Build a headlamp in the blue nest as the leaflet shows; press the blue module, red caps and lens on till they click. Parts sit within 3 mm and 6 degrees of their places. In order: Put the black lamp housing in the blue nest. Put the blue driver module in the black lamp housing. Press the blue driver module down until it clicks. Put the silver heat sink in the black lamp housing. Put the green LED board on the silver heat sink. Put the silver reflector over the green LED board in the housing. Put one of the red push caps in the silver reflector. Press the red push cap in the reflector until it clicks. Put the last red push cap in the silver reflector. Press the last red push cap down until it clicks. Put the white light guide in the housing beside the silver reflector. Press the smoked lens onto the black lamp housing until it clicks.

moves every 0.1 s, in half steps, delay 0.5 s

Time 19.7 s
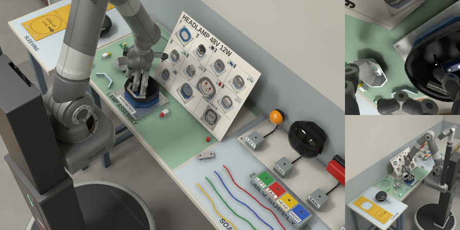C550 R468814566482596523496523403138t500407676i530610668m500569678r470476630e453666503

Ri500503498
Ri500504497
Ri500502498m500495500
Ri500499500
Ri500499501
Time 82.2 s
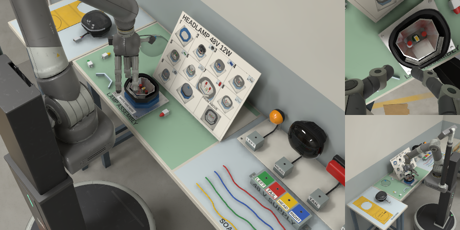C550 R461798558500600500519500402030t500472676i530626656m500526678r470624657e404666508

R463516523500406500500
R465518522501406502500
R467520522501406502500
R468522519500408500500
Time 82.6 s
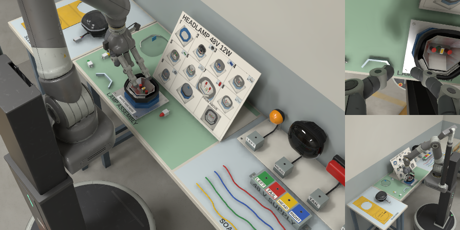C550 R453800563501600500580499440029t500472676i530625657m500525678r470624657e410663505

R471524516500416500500
R479524512500430500500
R486526508501454502500e496512524
R490528507501476502500
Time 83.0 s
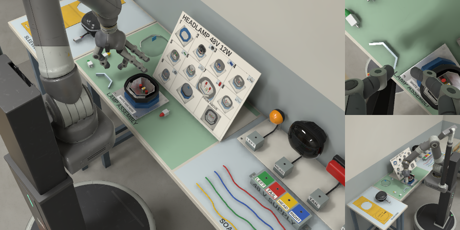C550 R445804569500600500600500509029t500472676i530625657m500525678r470624657e413664508

R495518504
R498506501502498499500
R501500498
hold
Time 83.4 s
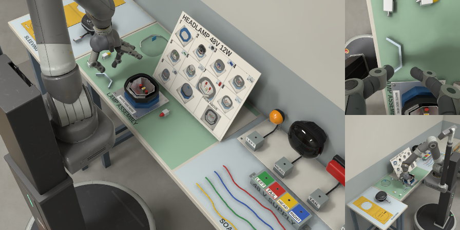C550 R440810572500600500581500558029t500472676i530625657m500525678r470624657e413666513

R500502500t500504500m500496500
R500520500m500495500
R500540500t500504500
R500546500t500504500m500495500
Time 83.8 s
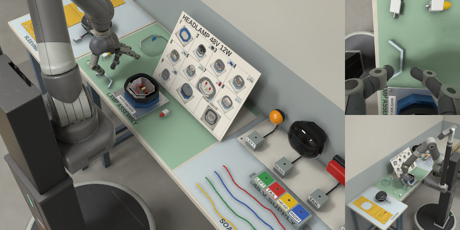C550 R439812572501600500578499562029t500472676i530625657m500525678r470624657e413667515

R500540500t500504500m500495500
R499526498t500504500m500495500
R500514500t500504500m500495500
Rt500504500m500495500
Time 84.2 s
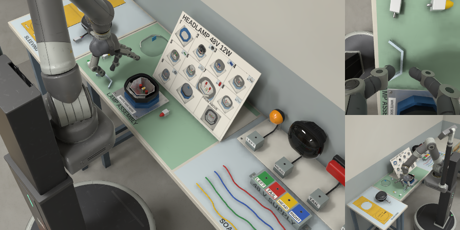C550 R439817572501600500579499562022t500476676i530625657m500521678r470624657e412669519

Rt500504500m500495500
Rt500504500m500495500
Rt500504500m500495500
Rt500504500m500496500
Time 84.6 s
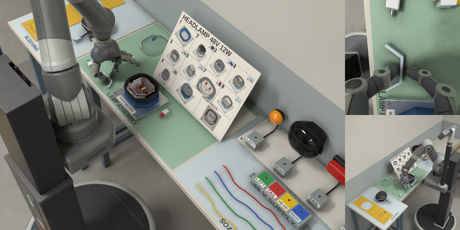C550 R439823572501600500579499562012t500480676i530625657m500515678r470624657e412672524

R500498500500498500500t500501499m500497498r500500501
R500490500500484500500t500505498i500497502m500491496r500497503
R501478502501468498500t500508496i500493506m500485492r500493506
R504468501503450497500t500509496i500493506m500485493r500493506
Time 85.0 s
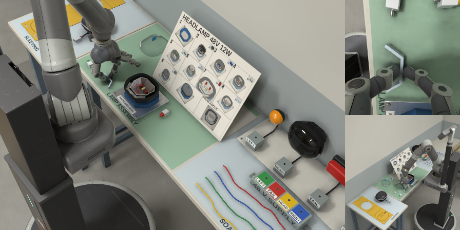C550 R439823572501600500579499562003t500484676i530625657m500510678r470624657e413672524

R506462498505434496500t500510496i500492506m500485493r500492506
R510460493505422496500i500492506r500492506
R515460487505416496500i500492506r500492506
R518464482506416498500i500492505r500492505
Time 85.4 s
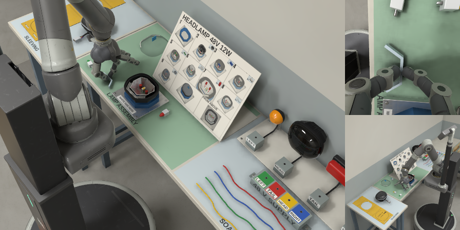C550 R439821572501600501570499571000t500485675i530621660m500508678r470622659e414670522

R520468482506418500500i500492505r500492505
R521472479507424502500i500493504r500492505
R521474479505430503500i500493504r500492505
R523478477505432503500i500494503r500492504
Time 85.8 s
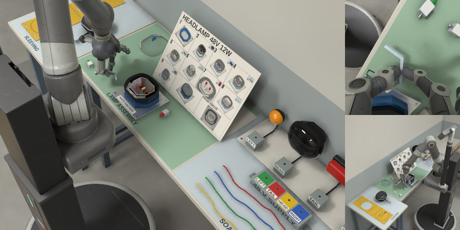C550 R441812571502600506520494598000t500485675i530612667m500508677r470612667e421664511

R523482477505434503500
R523482477503434503500i500496502
R524484476503434503500i500496502r500497501
R528486475503434503500
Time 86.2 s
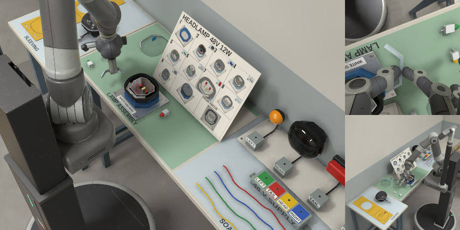C550 R445806567496599511462488592000t500485675i530603673m500508677r470603673e428661500

R529488471502432506500
R531492468502430506500
R531494468502428506500
R532496466500426506500e510506520
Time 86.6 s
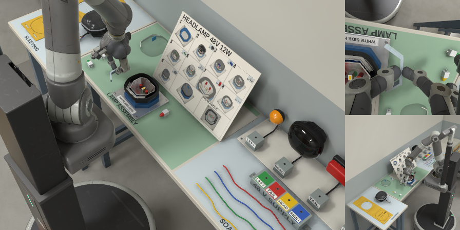C550 R450802562488599510423484562000t500485675i530598675m500508677r470597675e431660495

R535500461498422507500
R530504467497432505500
R519504480499458502500
R509504489498480501500
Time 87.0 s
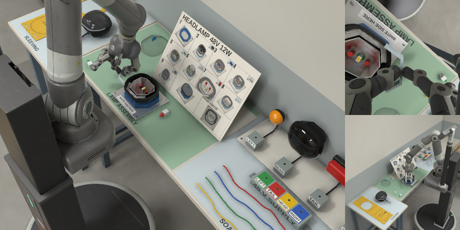C550 R457800555480598504403479513000t500485675i530596676m500508677r470595676e435660495

R504504493498488501500e513502502
R505504495498488501500e523500493
R506504492498488501500e526500489
R506502492500488500500e525502487
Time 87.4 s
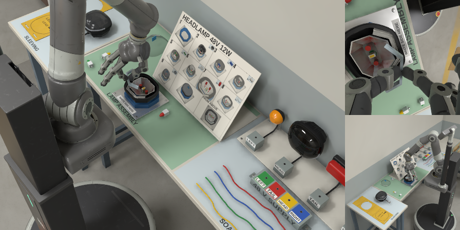C550 R463800547476597492409475468000t500485675i530596676m500508677r470595676e437661499

R504502493500486500500e527502486
R504502493501486502500e528502488
R507504494499488502500e528504490
R506506492498486501500e532506489
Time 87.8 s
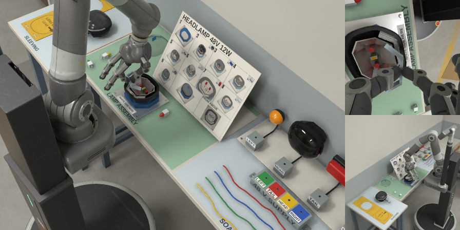C550 R464801546477597489412474460000t500485675i530596676m500508677r470595676e441662498

R507510488500482500500e539506485
R509512487501482502500e542508486
R506508492e527506492
Re508502498
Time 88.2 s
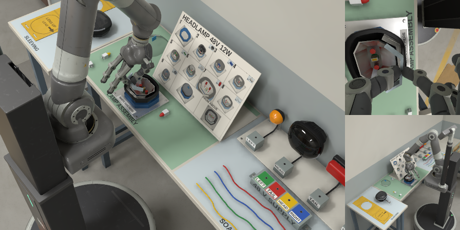C550 R465801544477596486417473451000t500485675i530596676m500508677r470595676e447662495

hold
hold
R498500499501498498500
R496500499
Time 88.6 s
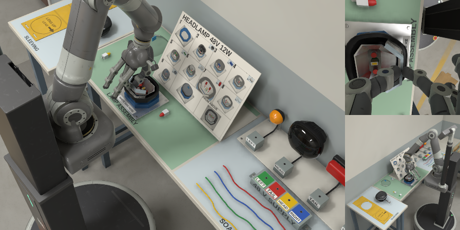C550 R467803542478596484423473442000t500485675i530596676m500508677r470595676e455663493

R496500499501500498500
R500502500
R500516500
R500530500
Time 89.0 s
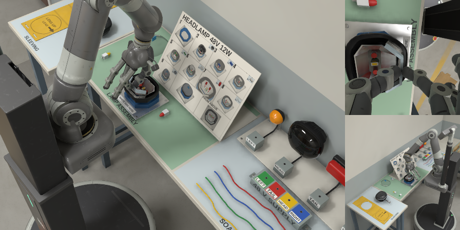C550 R466803542479596484423473441000t500485675i530596676m500508677r470595676e454663492

R500524500
R499508498
R497500497
R498500499
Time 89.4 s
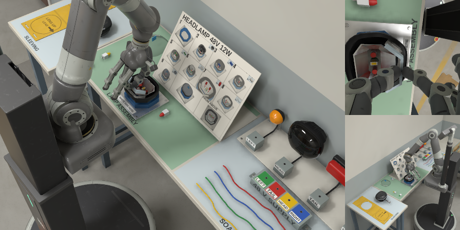C550 R466805542480597484423475441000t500485675i530596676m500508677r470595676e454663493

hold
hold
hold
Rt500505498m500493497
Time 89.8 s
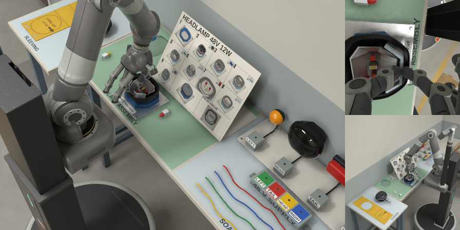C550 R466808541480597484423475441000t500485675i530596676m500508677r470595676e457664494

R500502500t500499500m500499500
Rt500498500m500501500
R500500500t500497500m500502500
R500498500t500497500m500504500
R500496500t500497500
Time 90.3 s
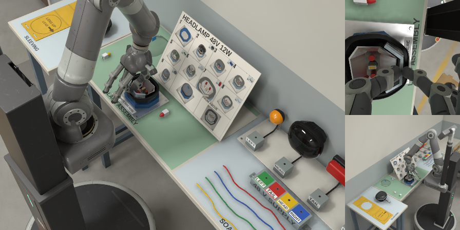C550 R465808541480597484423475441000t500485675i530596676m500508678r470595676e457664494

R500488500i500508496m500506500r500508496
R500476500t500499500i500517490r500517491
R500466500i500517490r500517490
R500464500i500516489m500502500r500516489
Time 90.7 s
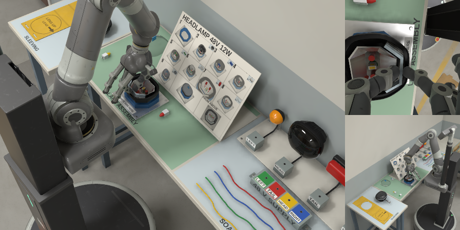C550 R465808541480597484423475441005t500482675i530596676m500511678r470595676e457664494

R500478500i500513490r500514490e487496485
Ri500510492e502500491
R502500499r500506495
Ri500503497r500502498
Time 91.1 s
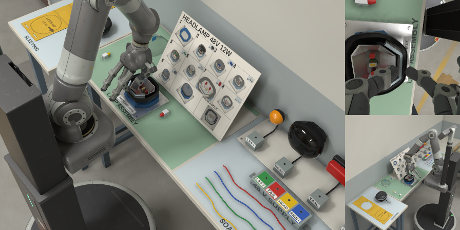C550 R465803542480597484423475441013t500480675i530610669m500516678r470609669e453663492

R501498502500502500500t500495500m500505500r500502498
R501490516501510498500t500494500i500501499m500506500r500505496
R502480535503520497500
R505478555503532495500r500502498
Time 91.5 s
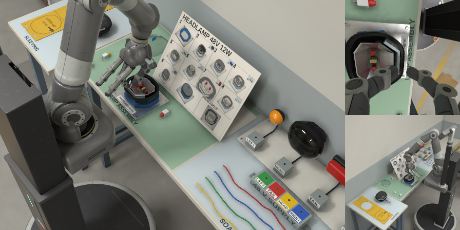C550 R465801541480597484423475441014t500480675i530623659m500517678r470623658e451662490

R510484572503542495500
R515490589504548493500
R516494599504550491500
R517496603504550491500
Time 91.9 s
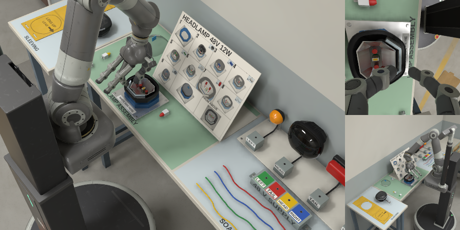C550 R466798545480597487418476447023t500476675i530624657m500522678r470624657e450662490

R519500605504548491500
R521502604502548491500
R521504604502548491500
R522506606501550489500
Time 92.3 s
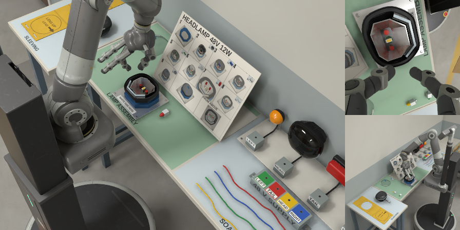C550 R469796564483598495404482479025t500475675i530624657m500523678r470625657e455664496

R524508606499550490500
R525512603499548490500
R526514601499548490500
R526516590498546492500
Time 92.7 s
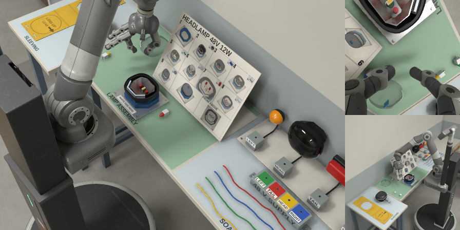C550 R474796587488599501402488516025t500475675i530624657m500523678r470625657e460670509

R523518574498540492500
R522520554498530494500
R516518535499520496500
R511512516501510498500
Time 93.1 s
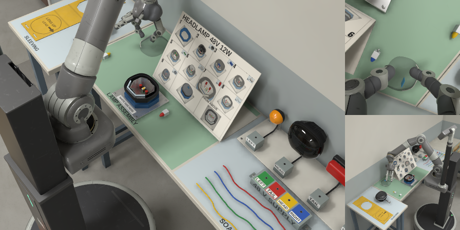C550 R479798610496600502414496552025t500474675i530624657m500523678r470625657e462680526

hold
R499498498
hold
R500504500t500503500m500496500
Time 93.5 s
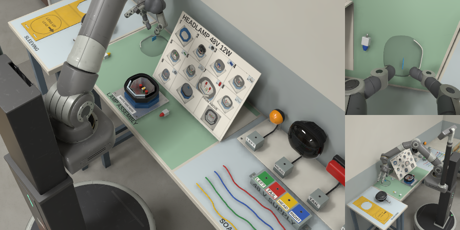C550 R484802623500600499430500571025t500475675i530624657m500523678r470625657e462690537

R500522500t500504500m500495500
R498542501
R498548501t500504500m500495500
R500542500t500504500m500495500
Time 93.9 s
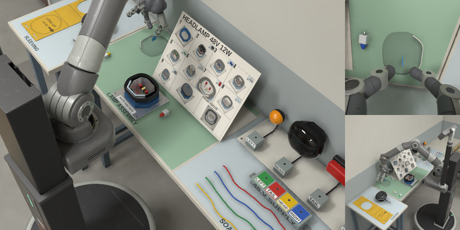C550 R484803623500600500430500572025t500475675i530624657m500523678r470625657e462690537

R502528499499500498500t500504500m500495500
R502514499t500504500m500495500
Rt500504500m500495500
Rt500504500m500495500
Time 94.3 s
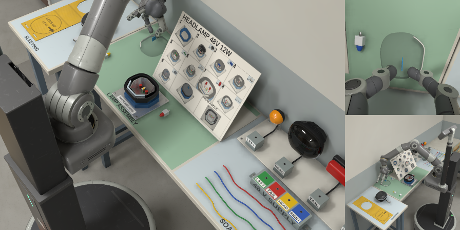C550 R484810624500600500430500572017t500478675i530624657m500518678r470625657e463693540

Rt500504500m500495500
R500500500t500504501m500496500
Rt500504501
R499496498t500502499m500495498r500499501
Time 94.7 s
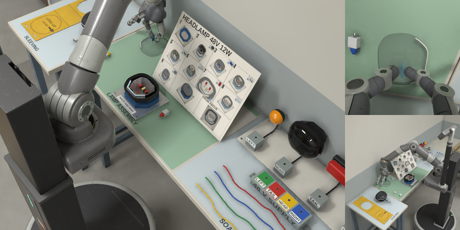C550 R484814624501600500430501572006t500483675i530624657m500512678r470625657e463694541

R495482489500494500500t500507496i500494505m500487493r500494505
R490464478501488502500t500511494i500493506m500479489r500493506
R484450459501478502500t500512494i500492506m500479489r500493506
R478444444500466500500t500513494i500492506m500479490r500492506
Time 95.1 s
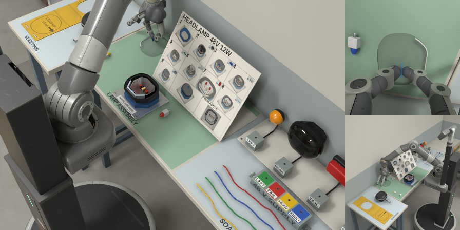C550 R484814624501600500430501572000t500486676i530624657m500509679r470625657e463694541

R473444427500458500500i500492506r500492506
R467450414498452501500i500492505r500492506
R471460404499448502500i500492505r500492505
R472466402499446502500i500492505r500492505
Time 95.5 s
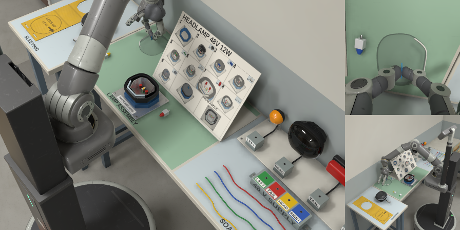C550 R482808619500600500424500564000t500487675i530618662m500507677r470619662e462688535

R476472401499446502500i500492505
R479478398498446501500i500492505r500494503
R483484395496446501500i500493504
R486488394497446503500
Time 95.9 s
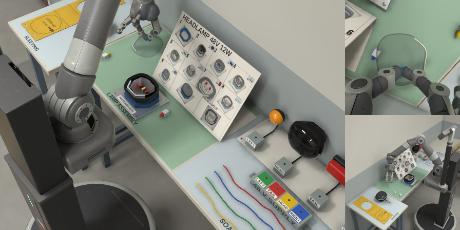C550 R475797601500600501406500534000t500487675i530608669m500507678r470609669e458674518

R495492395497446503500r500496502
R502496398499446502500
R509504408499450502500i500499500r500496502
R516510423496456501500
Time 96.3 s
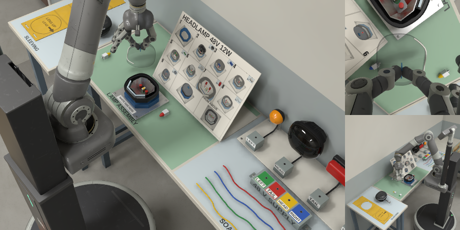C550 R471792578500600501400500493000t500487675i530599675m500507678r470601674e450664500

R523514448496468501500
R520514469498480501500i500498500m500480490r500498500
R512510484498490501500
hold
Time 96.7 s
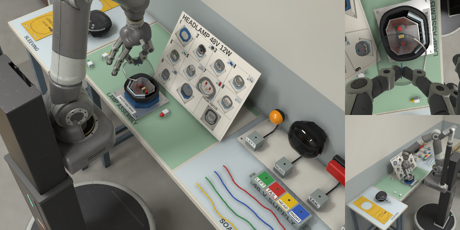C550 R470791556498600500411498454000t500487675i530597676m500507678r470597675e438659487

hold
hold
R498500501
R494500502
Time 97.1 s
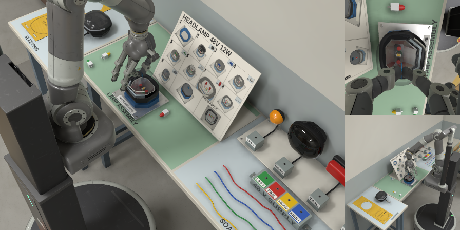C550 R474794548498600498421497439000t500487675i530594676m500507678r470594676e437659486

hold
R498502501
R500518500
R500534500
R500526500
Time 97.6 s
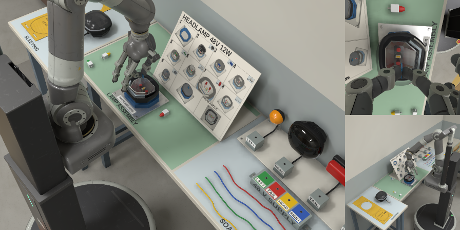C550 R474794548498600498421497439000t500487675i530594676m500507678r470594676e438659486

R500508500
hold
hold
R502506499
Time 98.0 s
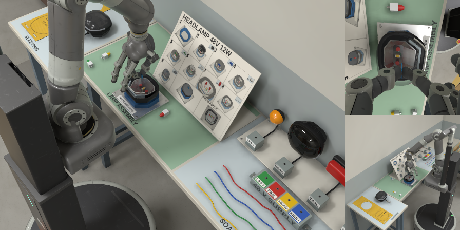C550 R473797548498600498421497439000t500487675i530594676m500507678r470595676e441660487

R500512500
R500518500
R500524500
R500526500
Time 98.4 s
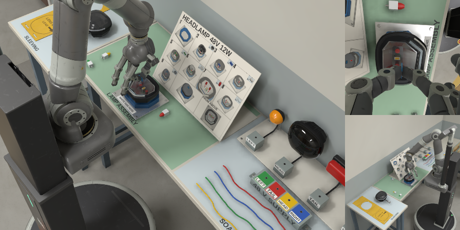C550 R473799548498600498421497439000t500487675i530594676m500507678r470595676e442660488

R500530500
hold
hold
R499518498
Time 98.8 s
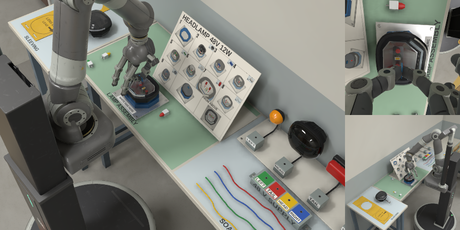C550 R474799548498600498421498439000t500488675i530594676m500507677r470595676e443660488

R499508498
R499500498
R500492500
R500488500
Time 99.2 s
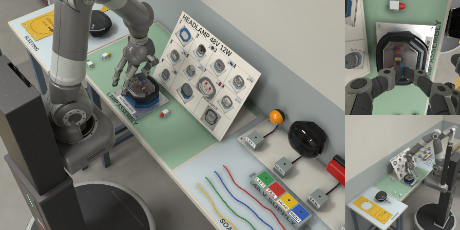C550 R474800548499600498421498439000t500489674i530594676m500508677r470595676e443660488

R500486500
hold
R500496500
hold
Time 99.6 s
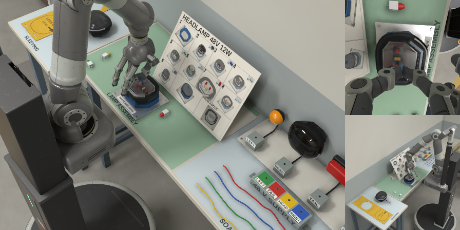C550 R474799548498600498421497439000t500487675i530594676m500507677r470595676e442660488

hold
hold
R500504500
R500508500
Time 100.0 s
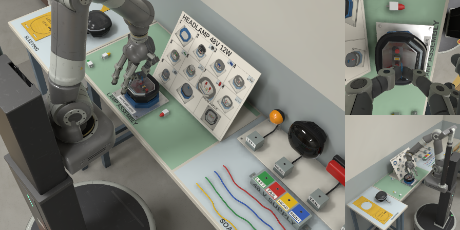C550 R474797548498600498421497439000t500487675i530594676m500507677r470595676e440659487

R500510500
R500506500
R500502500
hold
hold
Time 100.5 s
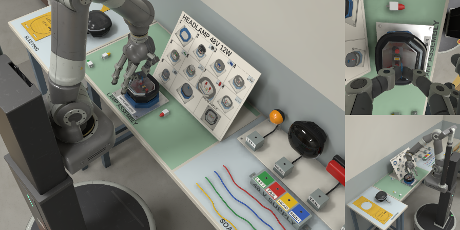C550 R474798548498600498421497439000t500487675i530594676m500507677r470595676e441660488

R500500500t500506497m500489495
R500502500t500499500m500499500
Rt500498500m500501500
R500500500t500497500m500503500
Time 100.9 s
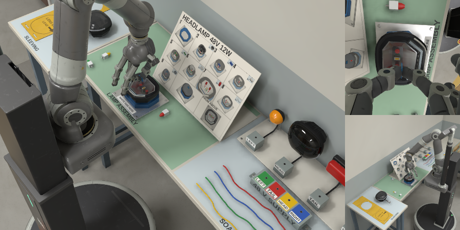C550 R474799548498600498421497439000t500487675i530594676m500507678r470595676e442660488

Rt500497500m500504500
R499496498t500492500i500509496m500511500r500509496
R497484497t500487500i500519490m500516500r500516492
R496472495t500490500i500518490m500513500r500517491
R496476495i500516490r500516489
R498486499i500513491r500515489
R499492498i500510492r500511491
